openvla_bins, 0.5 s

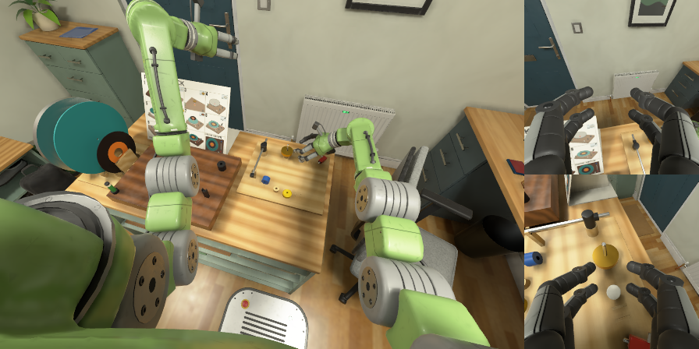R 169 -108 852, -60 12 79, 52 -69 50, 44, tips 18 -30 147, 18 30 147, -18 30 146, -18 -30 147. L -114 -388 603, 42 -38 83, 88 37 -28, 52, tips 18 34 146, 18 -34 147, -18 -35 147, -18 35 147. Base. Head 15 54. Camera 709, 0 -59 -81

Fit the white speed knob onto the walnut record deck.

130 143 151 128 128 130 89 128 128 128 128 128 128 128 128 128 128 128 128 128 128 128 128 128 128 106 128 128 128 128 128 128 128 128 128 128 128 128 128 128 128 128 128
